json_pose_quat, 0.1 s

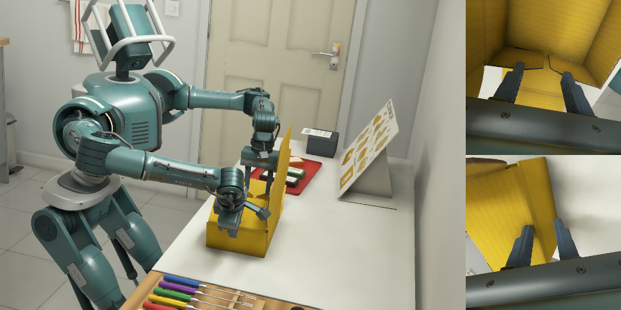R 491 -207 896, -9 57 -82, 11 -81 -58, 30. L 457 68 891, 0 0 -100, -99 -15 0, 52. Base. Camera 929 -1521 1609, -31 88 -35, 93 36 9
{"right": {"position": [0.491, -0.207, 0.896], "rotation": [0.301, -0.951, -0.064, 0.025], "gripper": 0.030}, "left": {"position": [0.457, 0.068, 0.891], "rotation": [0.000, 0.757, -0.653, 0.002], "gripper": 0.052}, "base": [0.000, 0.000, 0.000]}

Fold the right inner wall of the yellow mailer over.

{"right": {"position": [0.489, -0.182, 0.895], "rotation": [0.295, -0.953, -0.064, 0.024], "gripper": 0.060}, "left": {"position": [0.457, 0.069, 0.885], "rotation": [0.001, 0.757, -0.653, -0.002]}}
